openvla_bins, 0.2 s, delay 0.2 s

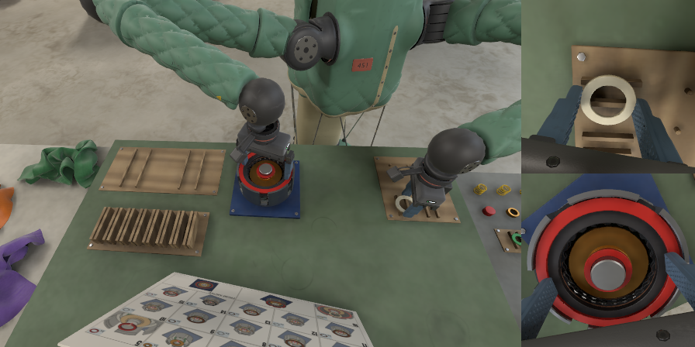R 13 -17 656, 5 57 82, -91 -31 27, 110. L 381 76 658, 5 57 82, 25 -80 54, 52. Camera 629, -5 -57 -82

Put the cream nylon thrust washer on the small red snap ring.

116 107 105 128 128 128 255 96 114 119 128 128 128 99
